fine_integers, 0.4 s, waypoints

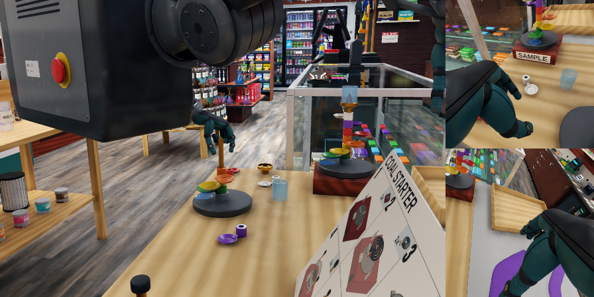R 404 -399 340, 0 0 -100, 100 0 0, 96, tips 15 -12 123, 21 106 124, 4 106 125, -13 107 122. L 530 257 123, -15 -41 -90, -94 34 1, 27, tips 15 -17 124, 15 -76 125, 6 -43 74, -10 -40 66. Base. Camera -326 -595 437, 69 68 -25, 70 -71 -2
40406,-39893,33954,22217,22211,-4,9600,1493,-1202,12307,2111,10564,12424,394,10633,12533,-1255,10668,12163,53016,25653,12324,15777,-22473,3549,2749,1470,-1720,12443,1523,-7608,12517,649,-4330,7405,-990,-4029,6623,0,0,0

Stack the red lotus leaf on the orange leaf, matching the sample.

40410,-39896,33948,22218,22215,-3,9600,1492,-1200,12307,2112,10562,12425,393,10631,12533,-1256,10666,12164,61440,32575,7562,18745,-20819,3980,2737,1477,-1746,12471,1445,-7613,12512,569,-4361,7410,-991,-4022,6558,0,0,1
